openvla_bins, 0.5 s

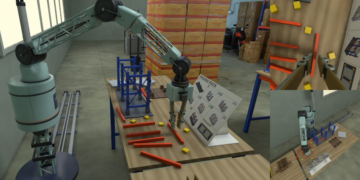R 232 193 1128, -1 93 37, 97 -8 23, 24. Base. Camera 658, 1 -93 -37

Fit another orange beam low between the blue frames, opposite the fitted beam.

127 148 137 128 128 128 35 128 128 128
